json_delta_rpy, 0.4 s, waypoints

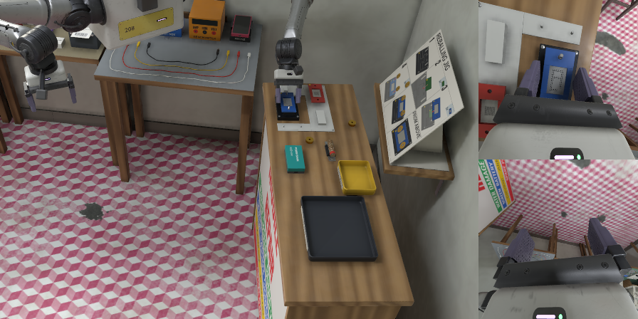R 416 -445 299, 4 2 -100, -24 -97 -3, 94. L 510 315 49, 55 -34 -76, -53 -85 0, 58. Base. Camera 1622 -723 1262, -56 43 -71, 56 83 5

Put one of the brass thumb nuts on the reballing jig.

{"left": {"position": {"x": 26.5, "y": -5.3, "z": 32.5}, "rotation": {"roll": 3.0, "pitch": 5.7, "yaw": 4.7}, "grip": 0.38}}
